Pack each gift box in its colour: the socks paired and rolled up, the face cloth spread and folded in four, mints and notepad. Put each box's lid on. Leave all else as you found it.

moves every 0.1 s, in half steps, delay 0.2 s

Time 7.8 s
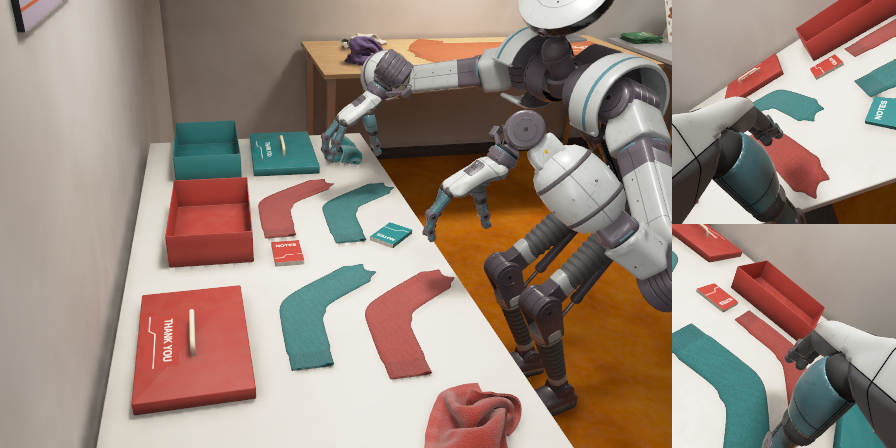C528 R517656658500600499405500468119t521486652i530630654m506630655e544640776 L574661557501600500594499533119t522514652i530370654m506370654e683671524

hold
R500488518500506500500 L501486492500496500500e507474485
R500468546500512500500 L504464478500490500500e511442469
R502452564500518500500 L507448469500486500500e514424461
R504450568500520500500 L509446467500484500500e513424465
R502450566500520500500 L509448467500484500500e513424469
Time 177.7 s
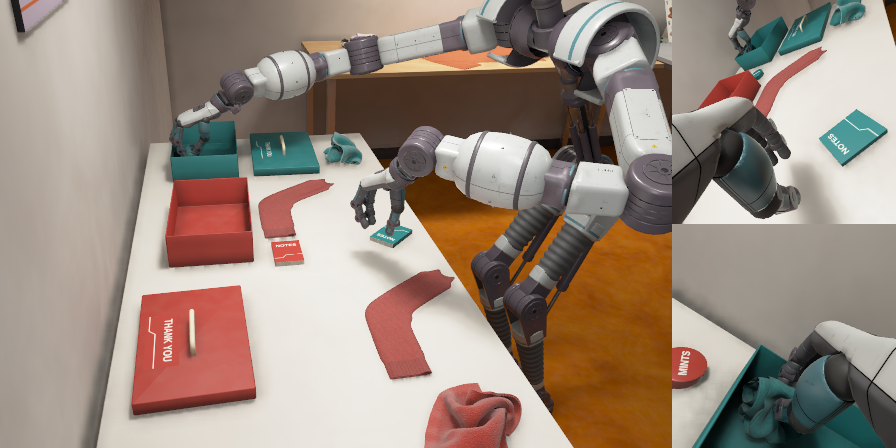C528 R391676701479598496404479481011t521543652i530574654m506575654e526614763 L531670575500600500573500431041t521472654i530412655m506411655e651616508

R516516503t502509498
R514516503m500497499
R514516505
R516516503498500502500m500496499
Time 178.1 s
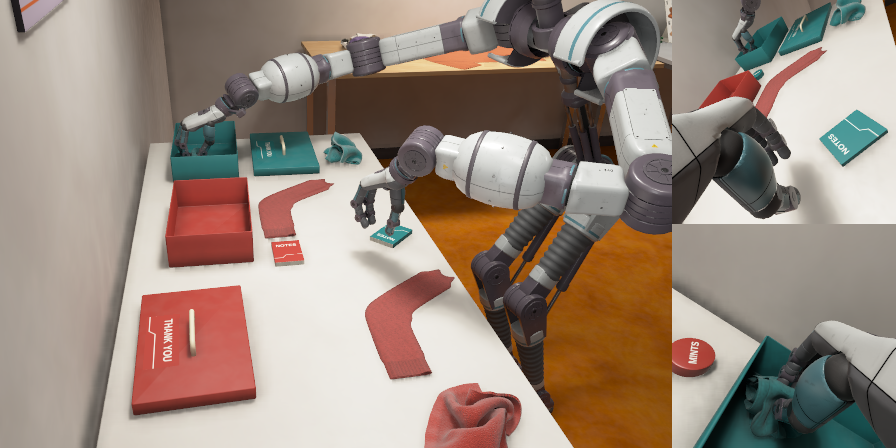C528 R395679701479598496404479481010t520543652i530573654m506574654e528616767 L531669575500600500573500431041t521472654i530412655m506411655e651616508

R516514503
R516514503500500502500
R516514503500500504500t502510497i499493498
R514518505e510504517
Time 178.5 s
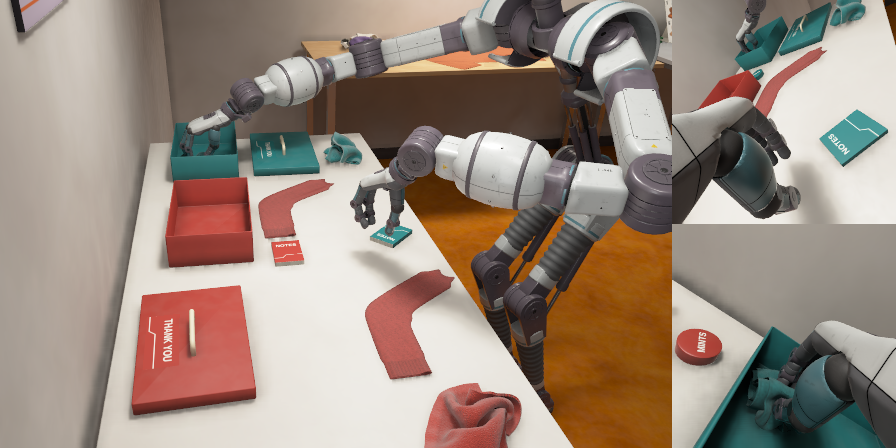C528 R398682702478597496404477482010t520543653i530573654m506574654e531618770 L531669575500600500573500431041t521472654i530412655m506411655e651616508

R508512503
hold
hold
R500506500
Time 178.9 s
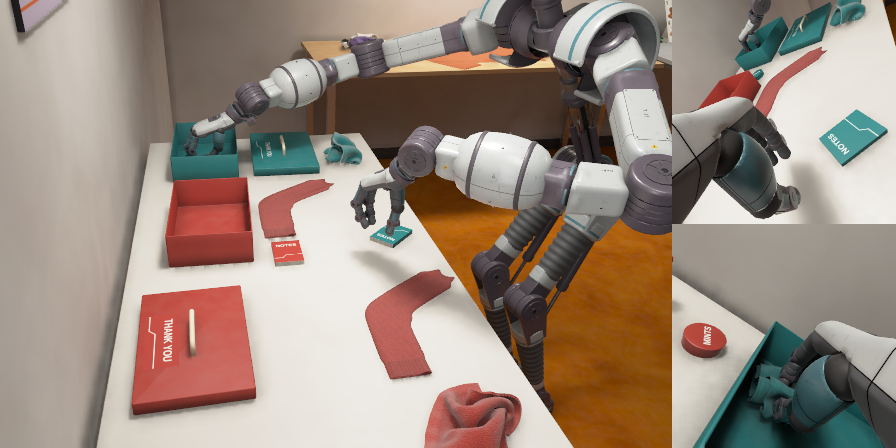C528 R400683702476597496405475481010t520543653i529573654m506574654e532618773 L531669575500600500573500431041t521472654i530412655m506411655e651616508

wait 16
R504504502
R506502501
R506500501
R506498501i500493498
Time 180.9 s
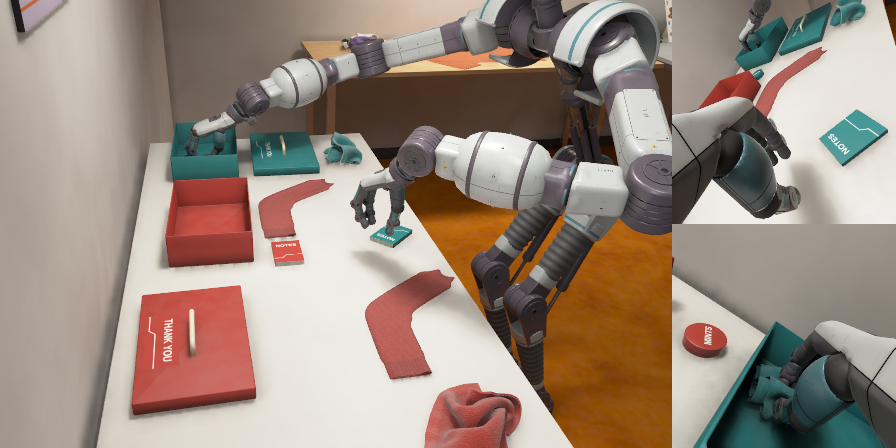C528 R400683703476597496405475481010t520543653i529573654m506574654e532618773 L531669575500600500573500431041t521472654i530412655m506411655e651616508

Rt502507498i500495498m500497499
R502500502t501501500i500500499m500501500
R502500502t501497500i500503500m500503500
Rt501497501m500503501
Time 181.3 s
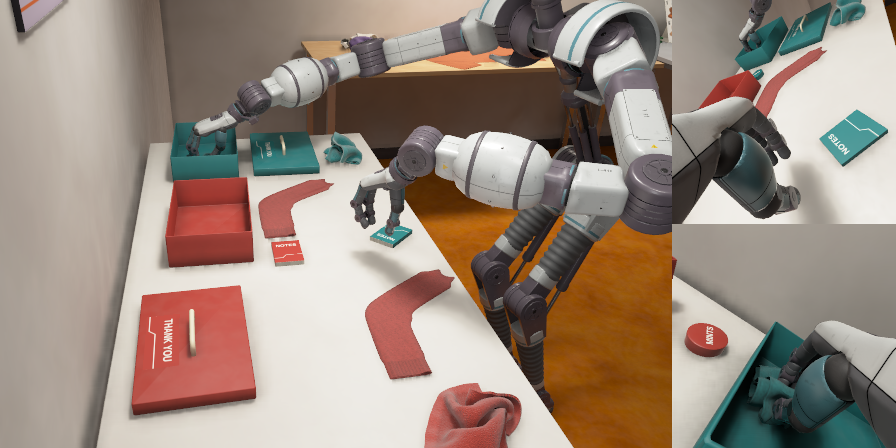C528 R401682703476597496405476481010t520543653i530573654m506574654e533618775 L531669575500600500573500431041t521472654i530412655m506411655e651616508

R502498500t501494501i500505501m500505501
Rt501496500i500503500m500503500
R500498500t501493500i501507500m500506500
R500500502t500500499i501502500m500502500
